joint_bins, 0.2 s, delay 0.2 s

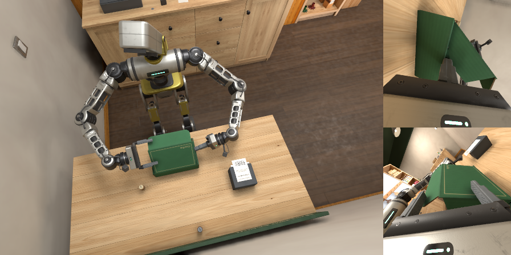R joints 70 47 -72 75 -21 67 -49, 511 -108 187, -6 99 -11, 79 -3 -62, 110. L joints 56 46 -63 78 141 -60 5, 513 114 87, 6 -96 -27, 2 -27 96, 0. Torso joints 379. Base. Camera 873 43 1132, -43 6 -90, 23 97 -4

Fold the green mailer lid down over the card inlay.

123 132 130 136 125 123 116 245 128 128 128 128 128 128 128 0 128 128 128 128
